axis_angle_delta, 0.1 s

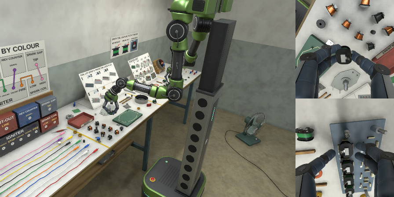R 444 -625 46, -4 2 -100, -100 -2 4, 39, tips 0 -27 145, 12 30 147, -12 28 147. L 429 363 123, 0 0 -100, 81 59 0, 15, tips 0 16 144, 12 -15 146, -12 -15 145. Base. Camera -418 1414 914, 43 -79 -45, -85 -51 9

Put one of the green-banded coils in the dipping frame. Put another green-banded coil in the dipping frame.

right position: 0.4 1.5 3.5; rotation: 0.96 0.27 0.00 0.6; gripper: 3.8; thumb: 0.0 0.0 0.0; index: 0.0 -0.2 0.0; middle: 0.0 -0.1 0.0
left position: 0.0 0.0 0.0; gripper: 0.0; thumb: 0.0 -0.9 -0.3; index: 0.0 0.7 -0.2; middle: 0.0 0.9 -0.3
base: 0.0 0.0 0.0
